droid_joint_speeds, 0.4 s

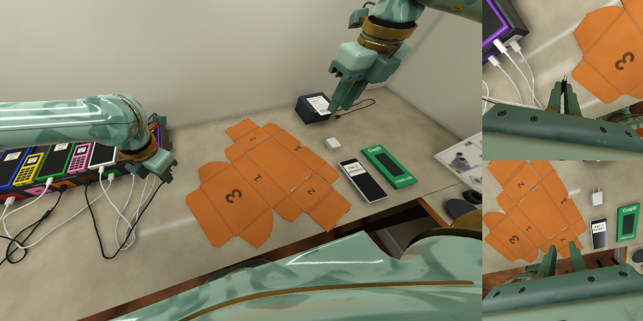R joints 130 71 -99 121 151 -125 94, 412 -325 1032, 0 0 -100, 1 -100 0, 25. L joints 111 34 -108 118 117 -89 67, 434 120 874, 0 -1 -100, -66 -75 1, 8. Torso joints 245. Base. Camera 175 -20 1266, 54 -16 -83, -28 -96 0

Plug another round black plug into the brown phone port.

[0.00, 0.00, 0.00, 0.00, 0.00, 0.00, 0.00, 0.78, 0.11, 0.59, -0.18, -0.15, 0.01, 0.04, 0.49, 1.00, 0.000, 0.000, 0.000, 0.000]
